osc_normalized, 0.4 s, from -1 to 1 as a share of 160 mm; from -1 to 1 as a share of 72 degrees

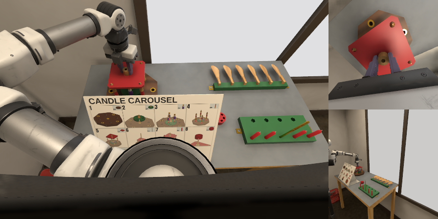R 712 141 163, 1 1 -100, -31 -95 -1, 28. Base. Head -2 60. Camera 237 -2 652, 50 -2 -87, -3 -100 0

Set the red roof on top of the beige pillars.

[0.001, -0.002, -0.006, -0.002, 0.000, 0.000, 0.24, 0.000, 0.000, 0.000, 0.000, 0.000]
